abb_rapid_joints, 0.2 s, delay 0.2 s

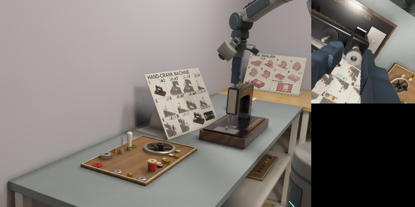R joints 58 24 92 0 63 -46, 330 -472 264, 0 0 -100, 20 98 0, 35. Torso joints 167. Base. Camera 498 1157 521, 10 -97 -23, -99 -11 5
MoveAbsJ [57.7,24.3,92.4,0.3,63.1,-46.3], vmax, fine, tool0;
g_MoveTo 34.7;
Set_torso [167.2];
Set_base [0.0,0.0,0.0];

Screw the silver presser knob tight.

MoveAbsJ [59.1,23.9,93.1,0.3,63.1,-103.4], vmax, fine, tool0;
